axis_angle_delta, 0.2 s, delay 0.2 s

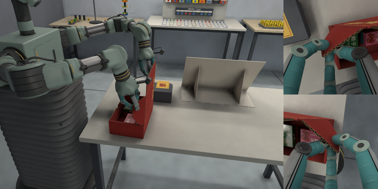R 572 -138 974, 25 20 -95, -36 -89 -28, 0, tips 0 -4 146, 10 5 146, -4 5 146. L 576 170 974, 24 -20 -95, 33 -90 28, 0, tips 0 5 145, 11 -5 146, -3 -5 144. Base. Camera 761 -867 1469, -19 84 -50, 98 22 1

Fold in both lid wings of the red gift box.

right position: -1.4 1.9 -0.2; rotation: -0.07 0.13 -0.99 22.4; gripper: 2.6; thumb: 0.0 2.3 -1.6; index: -2.8 -1.6 -2.3; middle: 2.4 -1.6 -2.2
left position: -1.4 -1.9 -0.3; rotation: 0.08 0.13 0.99 22.6; gripper: 2.3; thumb: 0.0 -2.0 -1.3; index: -2.9 1.5 -2.3; middle: 2.2 1.6 -2.0
base: 0.0 0.0 0.0
